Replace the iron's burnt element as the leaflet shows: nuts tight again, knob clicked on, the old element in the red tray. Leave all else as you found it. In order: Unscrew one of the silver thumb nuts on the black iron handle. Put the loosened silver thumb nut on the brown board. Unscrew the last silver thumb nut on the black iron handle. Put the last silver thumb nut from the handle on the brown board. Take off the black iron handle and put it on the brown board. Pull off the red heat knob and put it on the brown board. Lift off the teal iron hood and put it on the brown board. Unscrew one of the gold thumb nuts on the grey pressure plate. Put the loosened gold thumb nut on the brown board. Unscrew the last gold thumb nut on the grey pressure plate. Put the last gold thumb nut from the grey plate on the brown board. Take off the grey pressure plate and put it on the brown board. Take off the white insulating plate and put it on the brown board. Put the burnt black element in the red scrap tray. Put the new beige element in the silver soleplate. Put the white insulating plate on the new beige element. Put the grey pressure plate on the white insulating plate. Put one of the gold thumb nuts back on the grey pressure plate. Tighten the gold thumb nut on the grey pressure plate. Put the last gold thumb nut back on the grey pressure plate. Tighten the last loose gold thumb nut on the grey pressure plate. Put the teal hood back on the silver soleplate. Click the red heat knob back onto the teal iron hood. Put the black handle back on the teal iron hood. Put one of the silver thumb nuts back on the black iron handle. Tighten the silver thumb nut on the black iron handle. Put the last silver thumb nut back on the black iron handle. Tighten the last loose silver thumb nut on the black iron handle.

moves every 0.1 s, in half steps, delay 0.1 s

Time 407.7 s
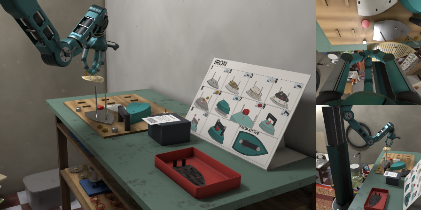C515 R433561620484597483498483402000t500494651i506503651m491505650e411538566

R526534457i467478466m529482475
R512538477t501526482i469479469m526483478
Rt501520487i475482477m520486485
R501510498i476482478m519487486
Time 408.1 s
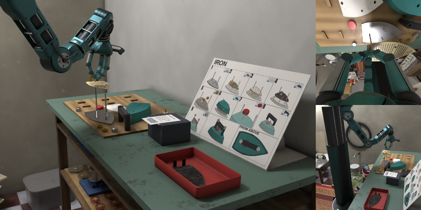C515 R439566610484597484498483401000t500493651i506503651m491505650e412542559

Ri476482478m519487485
R500506500501500498500t501520487i476481478m519486485
Rt501520487i476481477m519486485
Rt501520487i476481477m519486485
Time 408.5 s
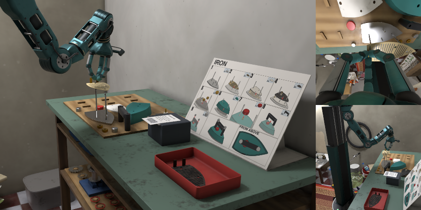C515 R439566609485597484498483401000t500493651i506504652m491505651e411542558

Rt501520487i476481477m519486485
Rt501520487i476481477m519486485
Rt501520487i476481477m519486485
Rt501520487i476481477m519487485
R502508501t501520487i476481477m519487485
R502512501497498501500t501520487i476481477m519487485
R502514501t501520487i476481478m519487486
R502516501t501520487i476481478m519487486
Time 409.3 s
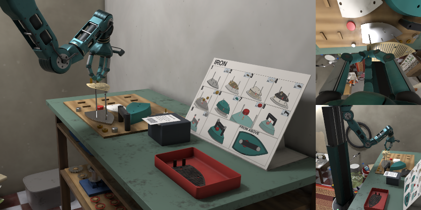C515 R439567610485597483499483402000t500493651i506504651m491505651e411542558

R500516500t501520487i476481477m519487486
R500516500t501520487i476480477m519487486
R500514500t501521487i476480477m519487486
R500514500t501521487i476480477m519487486
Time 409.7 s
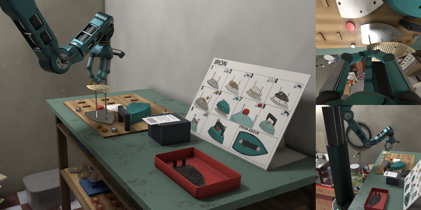C515 R439569610485597482499482402000t500493651i506504651m491505651e411542558

R500514500t501521487i476480477m518487486
Rt501521486i476480477m518487486
Rt501521486i476480477m518487486
Rt501521486i476480477m518487486
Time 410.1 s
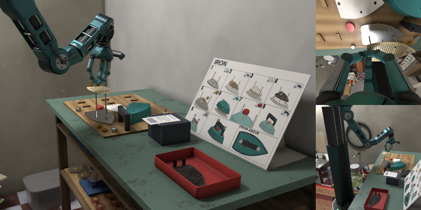C515 R439570610485597482499482402000t500493651i506504651m491505651e411543558

Rt501521486i476480477m518487486
Rt501521487i476480477m518487487
Rt501521487i476480477m518487487
R500516500t501521486i476480477m518487487
R500534500t501521486i476480477m518487487
R499552497t501521486i476480477m518487487
R501562498t501521486i476480477m518487487
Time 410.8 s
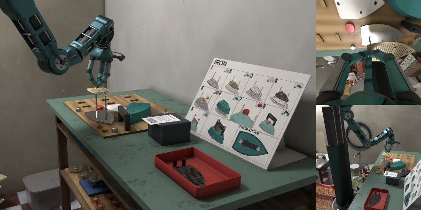C515 R439573610485597482499482402000t500493651i506504651m491505651e410543557

R500564500t501521486i476480477m518487487
R500562500t501523485i474479475m519486485
R500554500t501525483i471477471m523485482
R500542500t501528479i469476466m526483478
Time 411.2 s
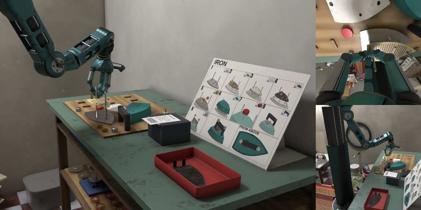C515 R439586610484597482499482402000t500493651i506504651m491505651e407545554

R500530500t501529478i468476464m527482476
R500520500t501524483i472478471m521485483
R500516500t501520487i476479477m517488488
R500514500t501521487i476479477m517488488
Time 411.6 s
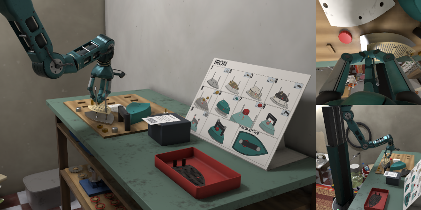C515 R439591610485597482499482402000t500494651i506504651m491505651e407546553

R500514500t501521486i476479476m517488487
Rt501522486i476479476m517488487
Rt501522486i476479476m517488488
Rt501522486i476479476m517488488
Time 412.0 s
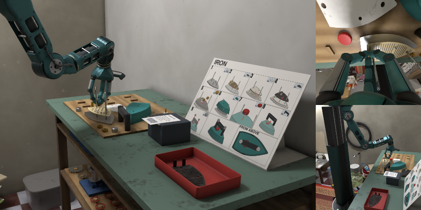C515 R439592610485597482499482402000t500493651i506504651m491505651e407546553

Rt501522486i476479476m517488488
Rt502522486i476479476m516488488
Rt502522486i476479476m516488488
R500512500t502522486i476479476m516488488
R500522500t502522486i476478476m516488488
R498532499t502522486i476478476m516488488
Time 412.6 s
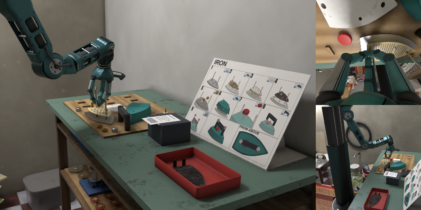C515 R439593610485597482499482402000t500493651i506504651m491505651e407546553

R498532499t502522485i476478476m516488488
R500526500t502522485i476478476m516488488
Rt502522486i476478476m516488489
Rt502522486i476478476m516488489
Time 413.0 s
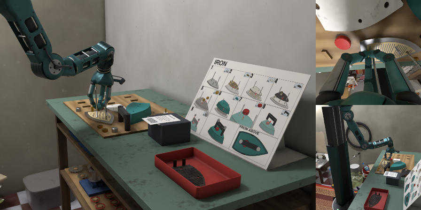C515 R439598610485597482499482402000t500493651i506504651m491505651e406546552

Rt502522486i476478476m516488489
Rt502522486i476478476m516488489
Rt501512494i486489490m508494495
Rt500500499i499500500m501500500
Rt500499500i501500500m499500500
Rt500499500i501501500m499501500
Rt500499500i501501499m498501500
Rt500498499i502501499m497502500
Rt500497499i502501499m496502500
Rm496503500
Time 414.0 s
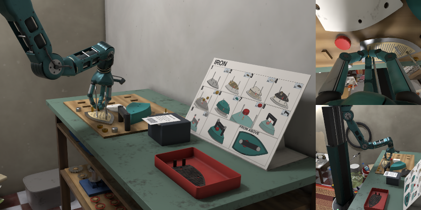C515 R439598610485597482499482402006t500489651i509505652m490506651e406546552

Rt500499500
Rm497502501
R498492499
R498468499
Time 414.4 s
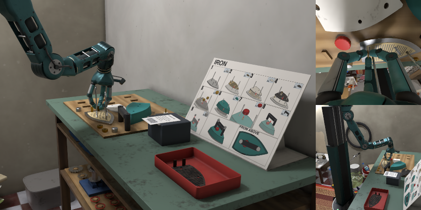C515 R440597610485597482499482402009t500488651i510506651m487507650e406546552

R500462500t500499500i501501500m499501501
R500480500t500498501i502501501m501499501
Rm502499501
Rt500498501i502501501
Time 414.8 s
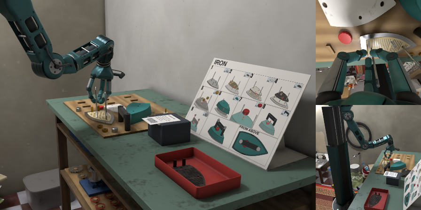C515 R439591610485597483499482402012t500486652i512507652m486508652e407546553

R502506501
R502486501t500493500i506503500m495503500
R500454500t500488500i510506500m490506500
R503424503t500484500i514508500m486508500
R509410509t500483500i516509500m484509500
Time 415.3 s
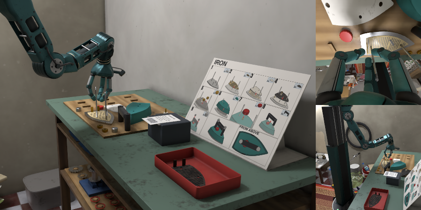C515 R439586610485597482499482402023t500480652i517510652m483510652e407545553

R528428526503492497500t500482500i517510500m484509500
R551472547510478493500t500485500i514508500m486508500
R563518561515466491500
R565552562520460489500
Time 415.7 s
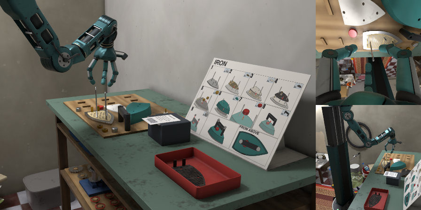C515 R445572615489598485506486401066t500458652i536521652m465520652e414540560

R557572554522460490500
R548580545522462490500
R536580533517472492500
R523576521
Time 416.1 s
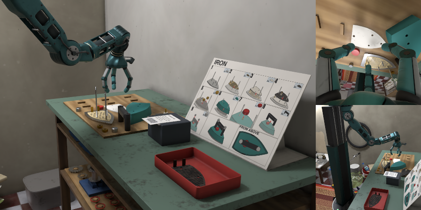C515 R457583627497600496532497405075t500454652i539523652m460523652e420535564

R511558509
R503532503
hold
R500506500501500498500
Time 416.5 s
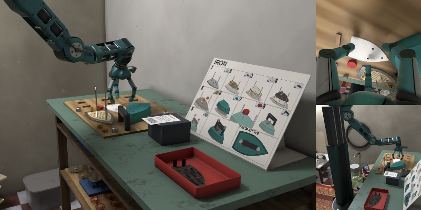C515 R460594630499600500538500407075t500454652i539523652m460523652e422533566

hold
hold
hold
hold
Rt500483500i484491500m483510500
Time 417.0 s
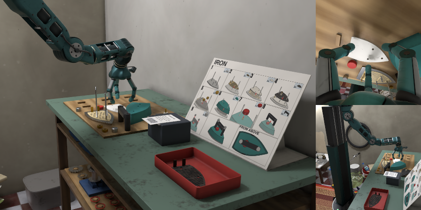C515 R461594630500600500538500407075t500454652i539523652m460523652e422533565

hold
hold
hold
Ri498499500
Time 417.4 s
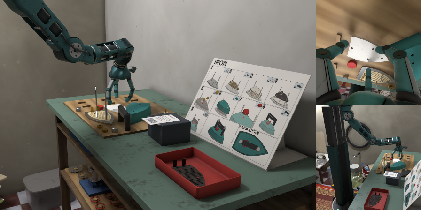C515 R460594630500600500538500407087t500437652i525514652m444532653e422533565

hold
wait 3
R500524500
R500542500
R500544500
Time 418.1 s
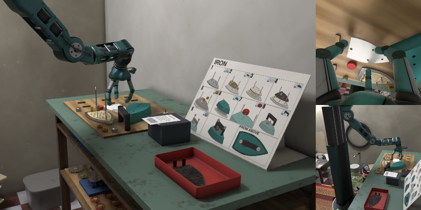C515 R460596630500600500538500407087t500437652i524514652m443533652e422533566

R502534501
R502522501
hold
hold
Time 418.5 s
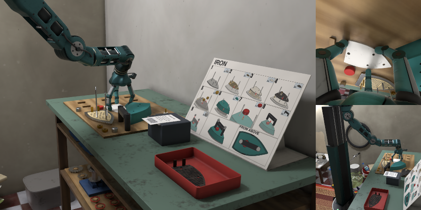C515 R461601630500600500538500407087t500437652i524514652m443533652e423532566

Rt500499501i500500501
Rt500504500i501500500m503498500
Rm505497500
hold
R500508500t500505500i497498499m502499500
Rt500508501i492496498m506497501
Rt500509501m508496501
R500508500t500508500i493496498m508495501
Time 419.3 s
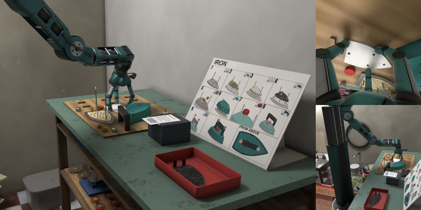C515 R461601630500600500538500407083t500440652i523513652m446531652e423532566

Rt500507499i492496497m508495500
Rt500506499i491495496m509495500
Rt500506500i490494496m509495500
hold
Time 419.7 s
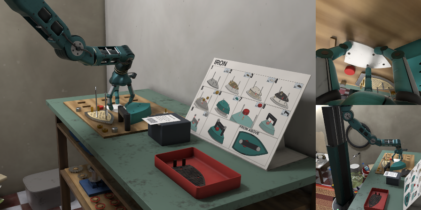C515 R461601630500600500538500407075t500446652i522513652m449529652e423532567

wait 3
R498508499
R498504499
R498496499
R500488500
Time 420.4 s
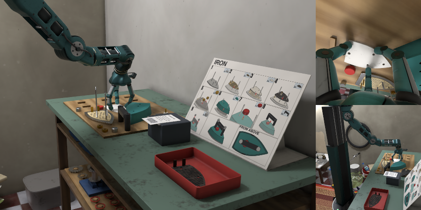C515 R460600630500600500537500407075t500446653i522513652m450529652e422533566

R502478501
R502472501
R500480500
hold
